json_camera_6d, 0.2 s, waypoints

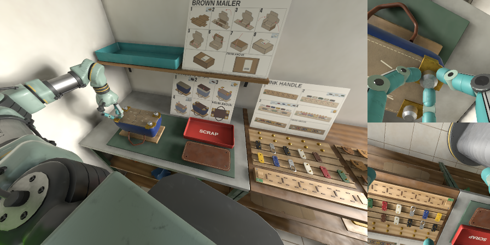R 455 196 218, 0 69 72, -86 -36 35, 142, tips 0 -82 147, 71 41 147, -71 41 147. L -364 -39 662, 0 69 72, -77 46 -44, 25, tips 0 20 146, 17 -10 147, -18 -9 147. Base. Camera 1410, 0 -69 -72
{"right": {"position": [0.455, 0.196, 0.218], "rotation": [-0.505, 0.627, -0.594, -0.863, -0.364, 0.349], "gripper": 0.142, "thumb": [0.000, -0.082, 0.147], "index": [0.071, 0.041, 0.147], "middle": [-0.071, 0.041, 0.147]}, "left": {"position": [-0.364, -0.039, 0.662], "rotation": [0.635, 0.556, -0.536, -0.773, 0.459, -0.438], "gripper": 0.025, "thumb": [0.000, 0.020, 0.146], "index": [0.017, -0.010, 0.147], "middle": [-0.018, -0.009, 0.147]}, "base": [0.000, 0.000, 0.000]}

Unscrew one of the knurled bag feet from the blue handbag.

{"right": {"position": [0.455, 0.196, 0.218], "rotation": [-0.504, 0.627, -0.594, -0.863, -0.364, 0.349], "gripper": 0.142, "thumb": [0.000, -0.082, 0.147], "index": [0.071, 0.041, 0.147], "middle": [-0.071, 0.041, 0.147]}, "left": {"position": [-0.364, -0.039, 0.662], "rotation": [-0.033, 0.720, -0.693, -0.999, -0.024, 0.023], "gripper": 0.033, "thumb": [0.000, 0.023, 0.146], "index": [0.021, -0.012, 0.146], "middle": [-0.023, -0.012, 0.146]}, "base": [0.000, 0.000, 0.000]}
